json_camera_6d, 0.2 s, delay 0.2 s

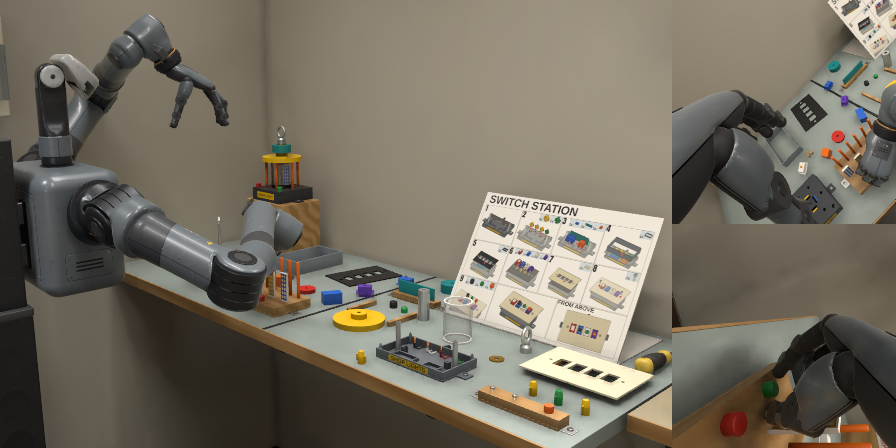R -213 149 1827, 3 74 67, -95 -19 26, 14, tips 16 25 124, 25 67 125, 6 44 75, -13 40 67. L -314 -236 1760, 1 98 21, -88 11 -46, 96, tips 17 13 122, 29 -106 123, 6 -107 125, -18 -107 121. Base. Camera 581, -1 -98 -21
{"right": {"position": [-0.213, 0.149, 1.827], "rotation": [-0.315, 0.641, -0.700, -0.948, -0.187, 0.256], "gripper": 0.014, "thumb": [0.016, 0.025, 0.124], "index": [0.025, 0.067, 0.125], "middle": [0.006, 0.044, 0.075], "ring": [-0.013, 0.040, 0.067]}, "left": {"position": [-0.314, -0.236, 1.760], "rotation": [0.474, 0.178, -0.862, -0.881, 0.108, -0.462], "gripper": 0.096, "thumb": [0.017, 0.013, 0.122], "index": [0.029, -0.106, 0.123], "middle": [0.006, -0.107, 0.125], "ring": [-0.018, -0.107, 0.121]}, "base": [0.000, 0.000, 0.000]}

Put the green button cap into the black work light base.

{"right": {"position": [-0.213, 0.152, 1.828], "rotation": [-0.315, 0.642, -0.699, -0.948, -0.187, 0.256], "gripper": 0.008, "thumb": [0.017, 0.031, 0.124], "index": [0.025, 0.063, 0.125], "middle": [0.006, 0.044, 0.075], "ring": [-0.013, 0.040, 0.067]}, "left": {"position": [-0.314, -0.236, 1.760], "rotation": [0.474, 0.178, -0.862, -0.881, 0.108, -0.462], "gripper": 0.096, "thumb": [0.017, 0.013, 0.122], "index": [0.029, -0.106, 0.123], "middle": [0.006, -0.107, 0.125], "ring": [-0.018, -0.107, 0.121]}, "base": [0.000, 0.000, 0.000]}
